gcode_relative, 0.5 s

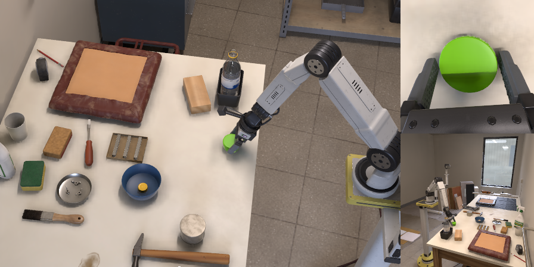R 536 -171 29, 43 9 -90, 0 -99 -11, 68. Camera 521 1009 1626, 6 -60 -80, -99 -14 2

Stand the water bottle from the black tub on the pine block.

G91 G1 X-6.5 Y-17.4 Z84.7 A-1.2 B0.0 C-2.7 S68.0
